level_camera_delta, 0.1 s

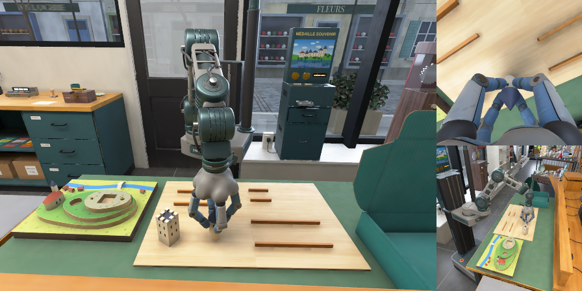R -4 408 428, 0 100 0, 27 0 -96, 25, tips 0 -20 157, 22 0 157, 0 23 157, -22 0 157. Base. Camera 476, 0 42 91, 100 -1 0

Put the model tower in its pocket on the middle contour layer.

R500481500500500500485t500523486i465500476m500465478r534500477 B500500500
